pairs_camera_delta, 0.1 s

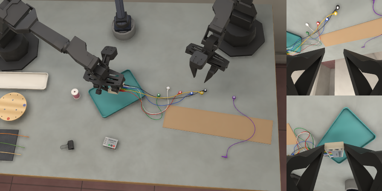R -114 -23 1625, 27 41 87, -91 -18 37, 39. L 200 -63 1544, -19 76 62, 83 46 -31, 40. Camera 1541, -9 -43 -90

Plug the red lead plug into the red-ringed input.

R: position x=-3 y=+4 z=+12 rotation rx=+13.2 ry=-1.5 rz=-2.7 grip=-4 | L: position x=+3 y=-1 z=+2 rotation rx=-0.8 ry=+0.1 rz=-0.1 grip=-1
